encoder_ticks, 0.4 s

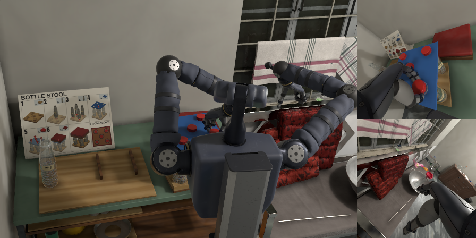R joints 140 54 -131 102 81 -97 104, 522 -398 303, 0 0 -100, 38 -92 0, 96, tips 15 -12 123, 21 106 124, 4 106 125, -12 107 122, -28 104 102. L joints 138 -1 -106 112 111 -92 146, 370 -20 264, 0 0 -100, -69 -72 0, 34, tips 15 -21 124, 24 -69 125, 6 -71 125, -10 -43 56, -22 -42 51. Torso joints 653. Base. Camera -1090 390 1255, 84 -14 -53, -14 -99 5
3643,2659,561,3214,2972,943,3230,96,15,-12,123,21,106,124,4,106,125,-12,107,122,-28,104,102,3614,2031,839,3321,3313,1001,3710,34,15,-21,124,24,-69,125,6,-71,125,-10,-43,56,-22,-42,51,653,0,0,2048

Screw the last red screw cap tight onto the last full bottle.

3643,2659,561,3214,2972,943,3230,96,15,-12,123,21,106,124,4,106,126,-12,107,122,-28,104,102,3573,2031,851,3329,3284,982,3738,20,17,-46,117,22,-57,122,6,-58,121,-10,-43,56,-21,-41,51,652,0,0,2048
